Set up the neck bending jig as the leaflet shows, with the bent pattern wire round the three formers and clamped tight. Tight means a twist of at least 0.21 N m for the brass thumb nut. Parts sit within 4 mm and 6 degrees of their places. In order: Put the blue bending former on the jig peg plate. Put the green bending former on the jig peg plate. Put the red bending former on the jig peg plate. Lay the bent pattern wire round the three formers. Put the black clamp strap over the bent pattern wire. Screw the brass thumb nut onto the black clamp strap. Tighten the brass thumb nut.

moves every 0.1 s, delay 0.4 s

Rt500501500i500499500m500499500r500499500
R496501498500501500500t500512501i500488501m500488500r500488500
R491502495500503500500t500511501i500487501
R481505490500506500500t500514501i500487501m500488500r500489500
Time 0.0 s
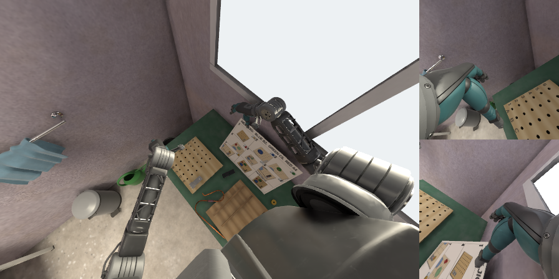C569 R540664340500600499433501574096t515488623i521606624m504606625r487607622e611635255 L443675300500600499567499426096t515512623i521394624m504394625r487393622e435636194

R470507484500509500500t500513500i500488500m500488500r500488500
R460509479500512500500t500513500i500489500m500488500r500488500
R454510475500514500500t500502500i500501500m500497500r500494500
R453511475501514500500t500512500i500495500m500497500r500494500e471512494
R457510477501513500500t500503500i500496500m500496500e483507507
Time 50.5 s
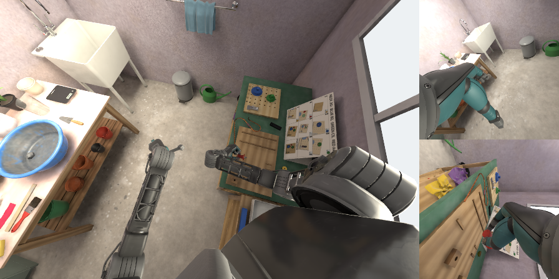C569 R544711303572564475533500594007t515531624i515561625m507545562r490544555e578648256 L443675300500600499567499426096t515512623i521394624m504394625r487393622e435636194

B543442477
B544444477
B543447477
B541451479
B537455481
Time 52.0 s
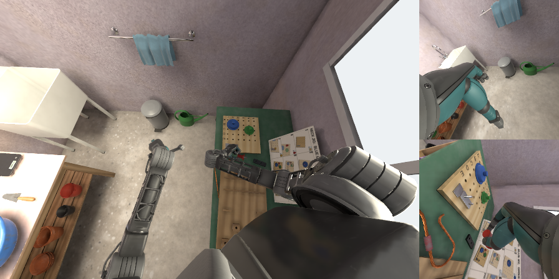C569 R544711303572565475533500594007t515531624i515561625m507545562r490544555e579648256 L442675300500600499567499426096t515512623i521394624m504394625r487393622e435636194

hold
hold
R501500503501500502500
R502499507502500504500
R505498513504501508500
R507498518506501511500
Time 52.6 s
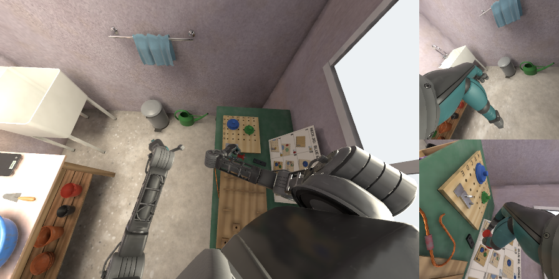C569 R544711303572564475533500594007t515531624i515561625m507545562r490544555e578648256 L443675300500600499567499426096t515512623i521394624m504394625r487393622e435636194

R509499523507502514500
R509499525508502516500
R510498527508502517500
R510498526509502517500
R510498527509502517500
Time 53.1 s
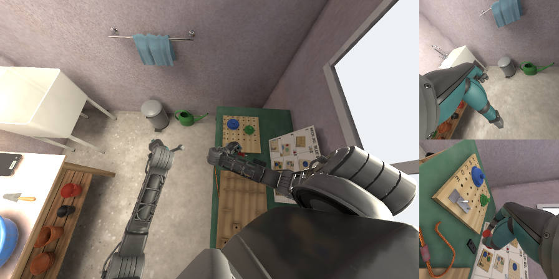C569 R546711310561577479535498594007t515531624i515561625m507545562r490544555e585647256 L443675300500600499567499426096t515512623i521394624m504394625r487393622e435636194

R510499527509501517500
R511499527509501517500
R511499526509502517500
R510499526509502517500e520491499
R510499526508501517500
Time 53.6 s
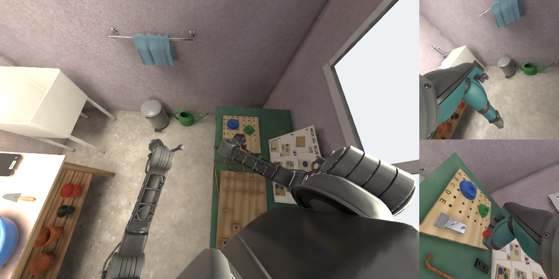C569 R550711323537592489539495592007t515531624i515561625m507545562r490544555e596644254 L443675300500600499567499426096t515512623i521394624m504394625r487393622e435636194

R511500527508501517500
R510500526509502517500
R510500526509502517500
R511500526509502517500
R511500527509502517500
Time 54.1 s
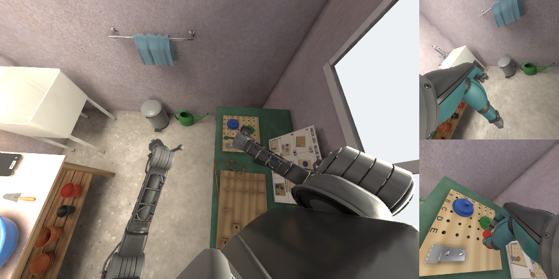C569 R554711339504600504544494590007t515531624i515561625m507545562r490544555e605639253 L443675300500600499567499426096t515512623i521394624m504394625r487393622e435636194

R510501526509502517500
R510501526509502518500e505496502
R510501526509502517500
R510500526509502517500
R509501526508501517500
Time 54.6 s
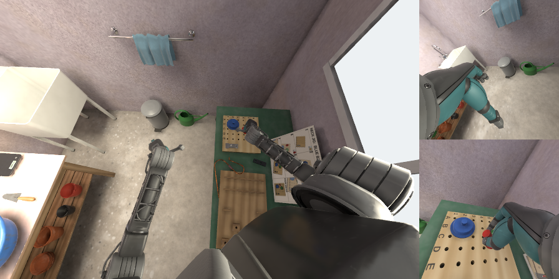C569 R558711352478596518548495587007t515531624i515561625m507545562r490544555e609637252 L443675300500600499567499426096t515512623i521394624m504394625r487393622e435636194

R510501526508501517500
R510501526509502517500
R509503525509502517500
R508507523508502515500
R507513519506502512500
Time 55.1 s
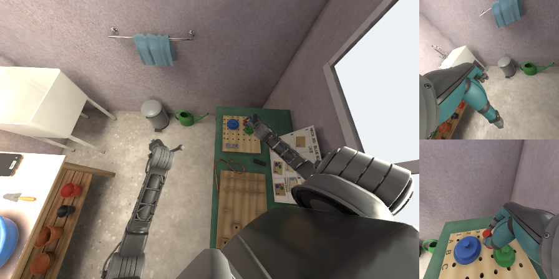C569 R562711368449579534552498585007t515531624i515561625m507545562r490544555e608637255 L443675300500600499567499426096t515512623i521394624m504394625r487393622e435636194

R504520514504501509500
R502525507503501505500
R501524503
R499519499
R500511500
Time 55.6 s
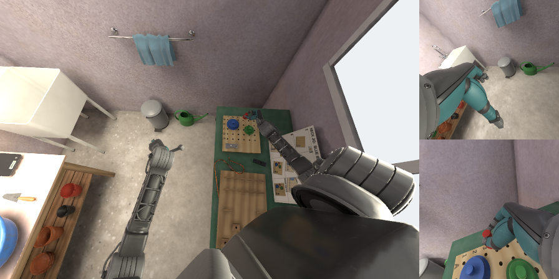C569 R565714378433561544555500584007t515531624i515561625m507545562r490544555e599642262 L443675300500600499567499426096t515512623i521394624m504394625r487393622e435636194

R500505500
R500502500499500500500
hold
hold
hold
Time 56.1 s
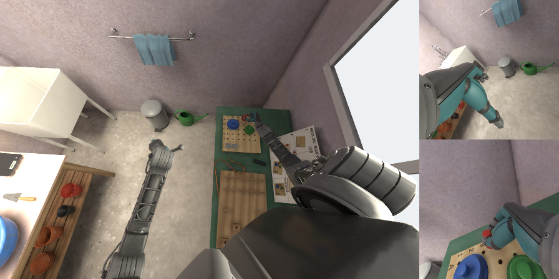C569 R566724380432558545555500583007t515531624i515561625m507545562r490544555e592644266 L443675300500600499567499426096t515512623i521394624m504394625r487393622e435636194

hold
hold
hold
R501501500500500501500
R502503500499500502500
R502505500499500502500
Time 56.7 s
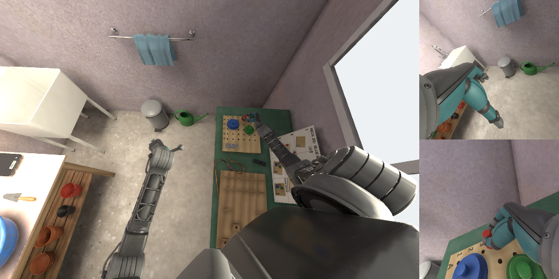C569 R566724380432558545555501583007t515531624i515561625m507545562r490544555e593644267 L443675300500600499567499426096t515512623i521394624m504394625r487393622e435636194

R501505501499500501500
R500505500499500501500
R500505500
R500506500
R500506500
R500506500
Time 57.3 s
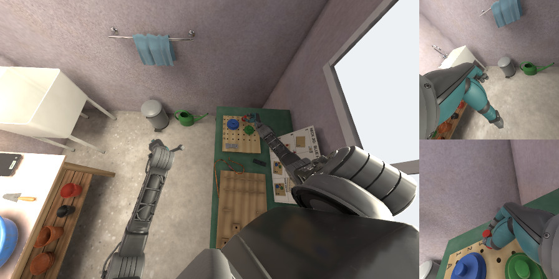C569 R566726380430557544555503583007t515531624i515561625m507545562r490544555e593643269 L443675300500600499567499426096t515512623i521394624m504394625r487393622e435636194

R500506500
R500506500
R500506500
R500505500
R500504500
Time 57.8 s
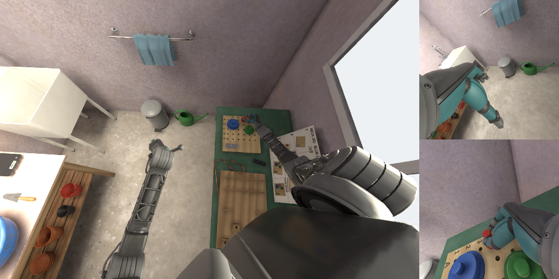C569 R566729380430557544555504583007t515531624i515561625m507545562r490544555e590644271 L443675300500600499567499426096t515512623i521394624m504394625r487393622e435636194

R500504499
R500500499
hold
hold
hold
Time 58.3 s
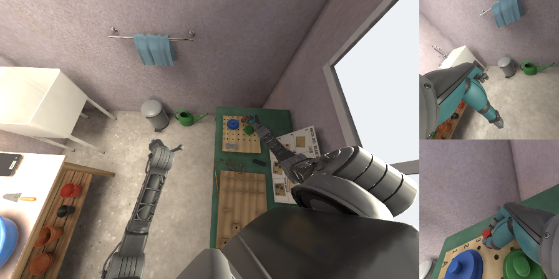C569 R566731380430556544555503583007t516530624i516560625m507545562r490544555e589644273 L443675300500600499567499426096t515512623i521394624m504394625r487393622e435636194

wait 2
R500500499t502516495i503484494
Rt500501500i500498500
R500500499t500498500i500502500
Rt500496500i500504500
Rt500492499i500509499m500500502r500499502
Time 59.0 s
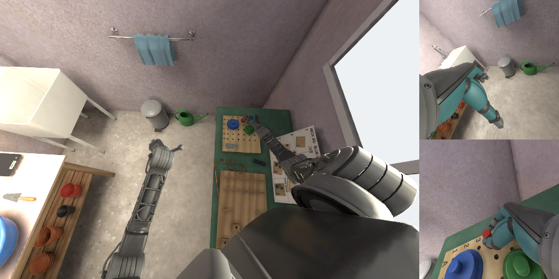C569 R566730380430557544555503583007t515530624i515561625m507545562r490544555e589644272 L443675300500600499567499426096t515512623i521394624m504394625r487393622e435636194

Rt500488500i500515499m500500504r500499505
Rt500491500i500511500m500498508r500499505
Rt500496500m500498508r500499505
Rm499499507r500499505
Ri500499500r500499504
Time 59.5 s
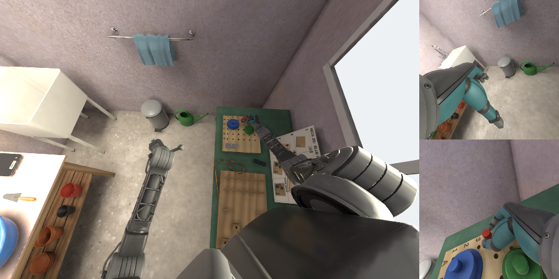C569 R566730380430557544555504583024t515520624i515574625m507545565r490543559e589644272 L443675300500600499567499426096t515512623i521394624m504394625r487393622e435636194

R500498500m500501502r500499504
R501494500r500499502
R501486500m500500501
R501477501
R500472500
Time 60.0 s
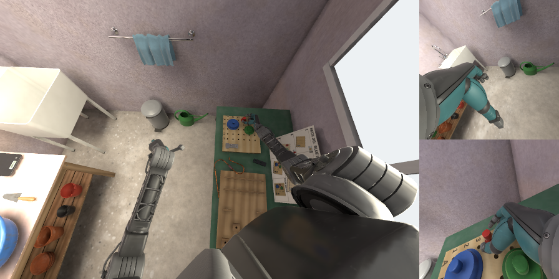C569 R566730380430557544555504583027t515518624i516576625m506543573r490541565e589644272 L443675300500600499567499426096t515512623i521394624m504394625r487393622e435636194

R500474500
R500480500
hold
R500497500
hold
